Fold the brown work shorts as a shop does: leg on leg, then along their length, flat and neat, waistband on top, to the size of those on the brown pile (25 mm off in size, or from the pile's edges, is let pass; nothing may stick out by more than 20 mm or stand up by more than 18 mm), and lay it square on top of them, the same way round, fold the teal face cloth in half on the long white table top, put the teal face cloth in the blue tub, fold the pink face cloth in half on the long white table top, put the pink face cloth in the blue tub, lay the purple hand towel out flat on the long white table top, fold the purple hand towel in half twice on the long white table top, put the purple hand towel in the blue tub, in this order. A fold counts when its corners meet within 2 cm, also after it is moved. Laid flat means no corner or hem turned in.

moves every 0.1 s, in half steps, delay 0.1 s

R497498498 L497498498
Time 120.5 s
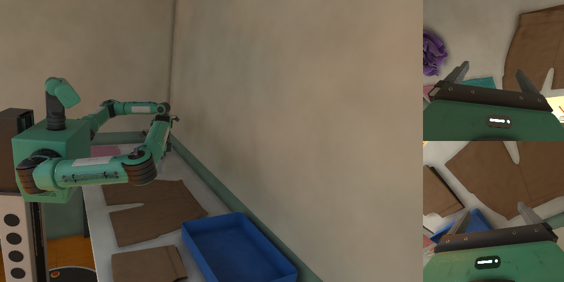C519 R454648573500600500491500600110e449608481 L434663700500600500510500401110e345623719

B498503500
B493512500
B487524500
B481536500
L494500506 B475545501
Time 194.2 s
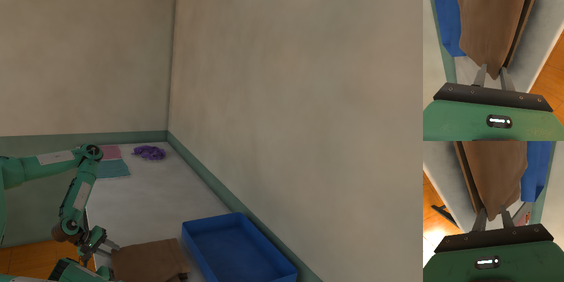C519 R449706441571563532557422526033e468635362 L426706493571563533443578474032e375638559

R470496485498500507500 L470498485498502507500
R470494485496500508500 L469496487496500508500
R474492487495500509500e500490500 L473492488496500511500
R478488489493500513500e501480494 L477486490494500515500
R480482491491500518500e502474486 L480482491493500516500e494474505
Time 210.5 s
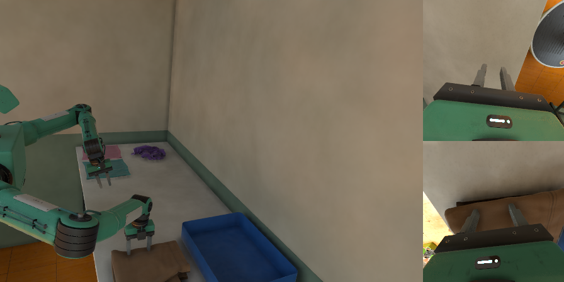C519 R447712503500600500590500543070e422632417 L386685585524597511412526460032e327618657

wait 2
R497484500
R497470500
R498456501
R502448499
R517454489
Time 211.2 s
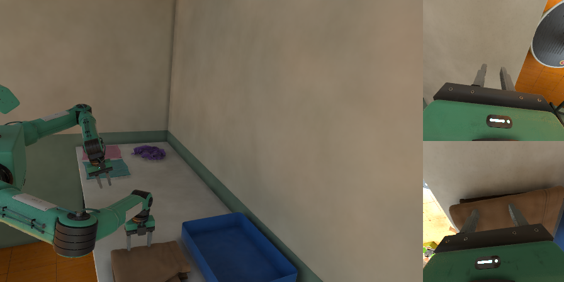C519 R447704503500600500590500543071e422629416 L386685585523597511412526460032e327618657

R537470476
R561480464
R576486454
R579492452e499494498
R578496453
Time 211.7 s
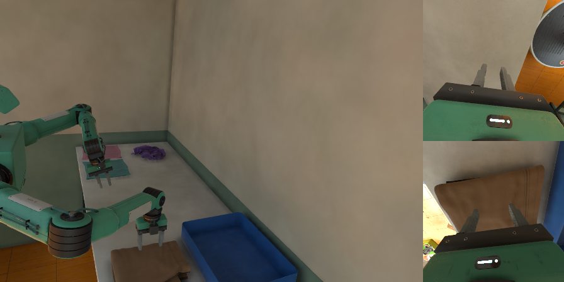C519 R464699493499600501590500543071e420627412 L386685585523597511412526460032e327618657

R579502452
R579508452
R572516458
R558522467
R532532482
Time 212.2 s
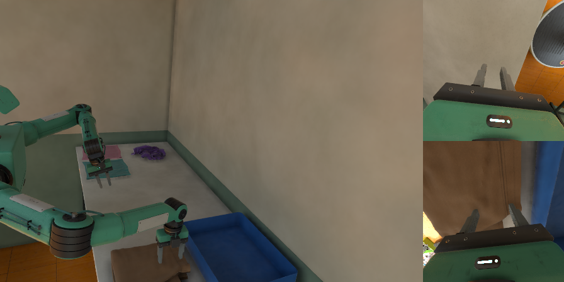C519 R484702481499600501590500543071e421630414 L386685585524597511412526460032e327618657

R509540493
R499540498
R496536501
R497520502
R497508500
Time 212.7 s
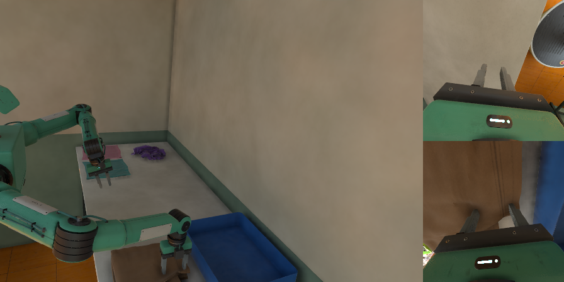C519 R486711480500600500590500543070e422634416 L386685585524597511412526460032e327618657

R497506500
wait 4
R497506500
hold
R497506500
hold
R497506500
R497508500
hold
R497506500
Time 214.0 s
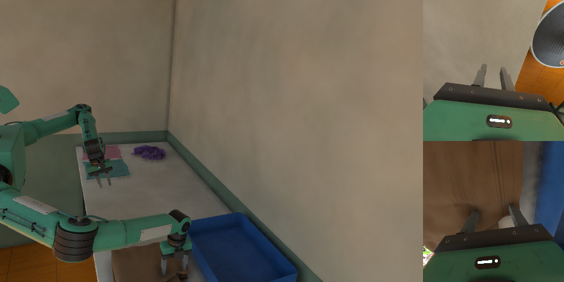C519 R486712480500600500590500543070e422634416 L386685585524597511412526460032e327618657

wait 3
R497488500
R497474500
R497456500500498497500
R496440501500498497490
R491438505499500498470
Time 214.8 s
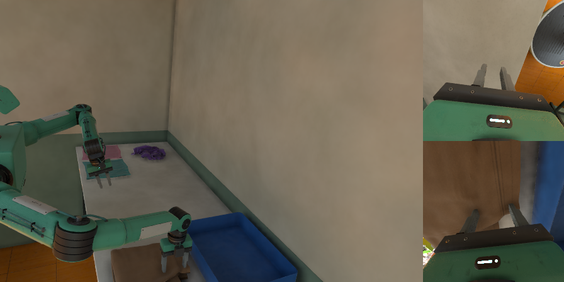C519 R486705480500600500590500544071e421631414 L386685585523597511412526460032e327618657

R487448510
R479456525
R467462536
R455466549
R444470558
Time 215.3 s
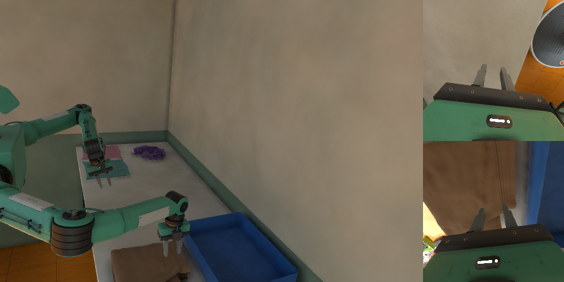C519 R480693486501600500590499543041e421627415 L386685585523597511412526460032e327618657

R439476564e510482525
R439482564
R448490554
R463496540
R479498522
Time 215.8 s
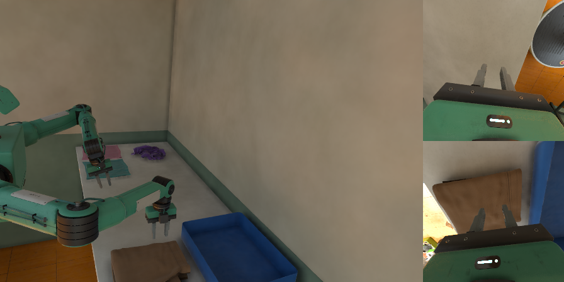C519 R466689502501600500590499543041e423624420 L386685585524597511412526460032e327618657

hold
hold
hold
hold
hold
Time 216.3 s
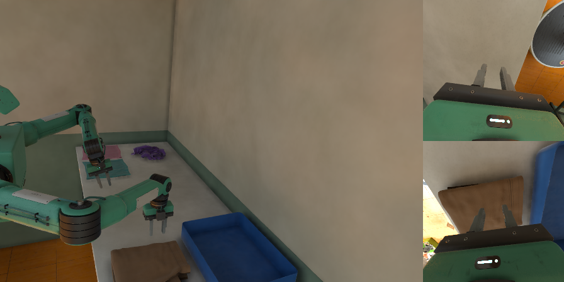C519 R464689504501600500590500543041e423624421 L386685585524597511412526460032e327618657

B501506500
B501516500
R495498504500500500500 B502528500
R493496508 B503539501
B505548501
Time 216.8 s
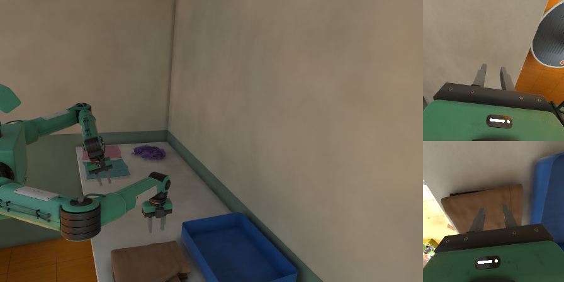C519 R461689514500600500590500543041e420624431 L382685595523597511412526460032e323618668

B505555501
B505560500
B506563500
B506565501
B506564501
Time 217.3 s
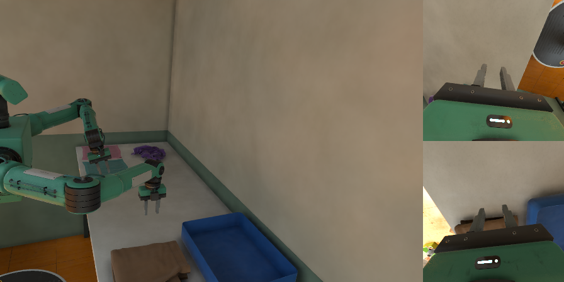C519 R449689545500600500590500544041e409624462 L371685626523597511412526460032e312618699

B505561501
B505556501
B504549501
B504540501
B503530501
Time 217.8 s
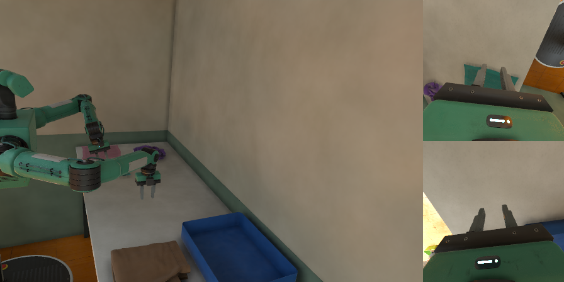C519 R439688574501600500590500544041e399624490 L361685655524597511412526459032e301618726

B502519500
hold
hold
hold
hold
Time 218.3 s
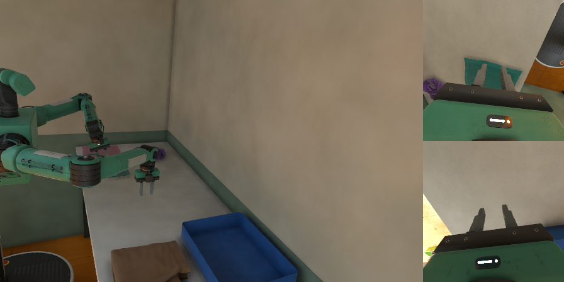C519 R438689577500600500590500544041e397624494 L359685658523597511412526460032e300618731

hold
hold
hold
hold
R489498511 L495498507500500500508
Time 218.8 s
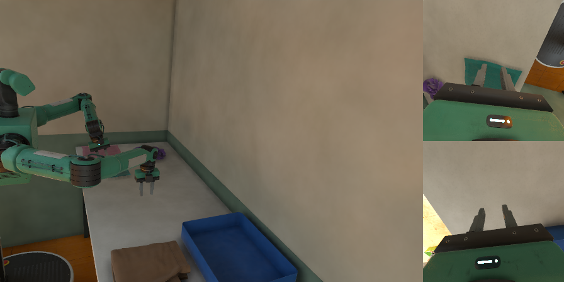C519 R438689578500600500590500544041e397624494 L359685659523597511412526459032e300618731

R475498527 L492498516498500501500
R460498547 L488500527498500504500
R450498560 L486500534497498505500
R444498567 L483500539497498505500
R442498571500498500500 L482500542497498505500
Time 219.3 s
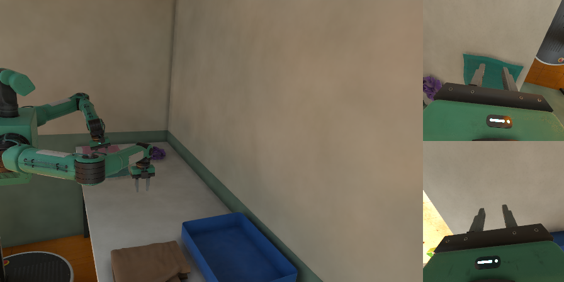C519 R428689591501600500590500544041e400623502 L357686666520598509412522458040e292619735

R440498573e515494562 L482502542498500507500
R439500571e514494563 L483502544499500506500
R440500570e512496567 L482502542499498506500
R442500569e510500568 L482502542497498505500
R442500569e508500565 L483502544497498505500
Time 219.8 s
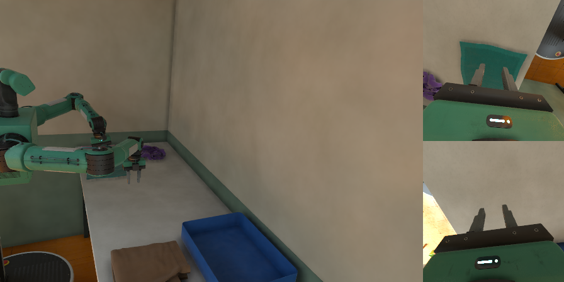C519 R412689610501600500589500545041e404622519 L352687678514599507411516457040e280621739

R442502569e506500572 L482502545498498507500
R444502567 L482504542498500507500
R446502568501498502500 L482504542497500505500
R445502566 L482504542497498505500
R445504566 L483504544498498507500
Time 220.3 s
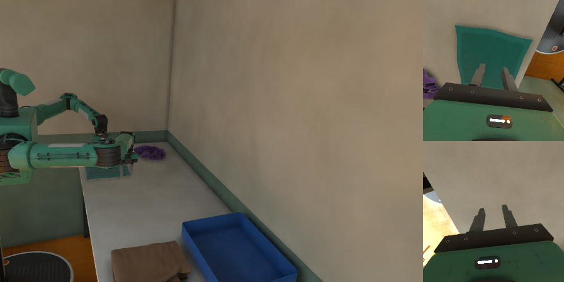C519 R397690630500600500589500545041e404622538 L347688690509600503411509455040e269624742

R447504565 L483506544498500507500e472500504
R447504565 L483506544498500507500
R448502564 L483504544499498506500
R448504564 L482506542499498506500
R448506564 L482508542497498505500
